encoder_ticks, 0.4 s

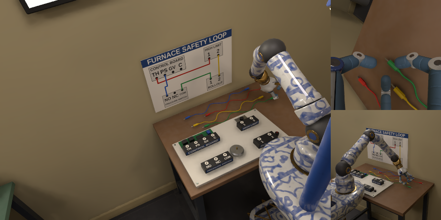R joints -2 51 -20 95 -37 35 -69, 546 -260 58, 0 -59 -80, 0 80 -59, 33, tips 0 -25 132, 21 12 133, -21 12 133. Torso joints 530. Base. Camera -289 593 947, 76 -16 -63, -35 -92 -19
2028,2634,1818,3125,1623,2441,1262,33,0,-25,132,21,12,133,-21,12,133,530,0,0,2048

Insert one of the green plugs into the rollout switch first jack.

2026,2665,1807,3111,1625,2419,1271,34,0,-25,132,21,12,133,-21,12,133,530,0,0,2048
